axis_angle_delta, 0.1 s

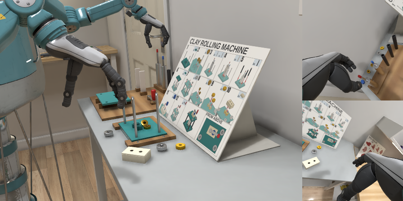R 439 -228 211, 0 0 -100, 100 0 0, 96, tips 15 -12 123, 21 106 124, 4 106 125. L 428 607 211, 0 0 -100, -99 -17 0, 42, tips 15 -19 124, 24 -75 125, 6 -75 125. Base. Camera 679 -814 393, -20 94 -29, 98 18 -8

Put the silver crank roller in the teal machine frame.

left position: 0.0 -0.1 -0.4; gripper: 4.2; thumb: 0.0 0.0 0.0; index: 0.0 0.0 0.0; middle: 0.0 0.0 0.0
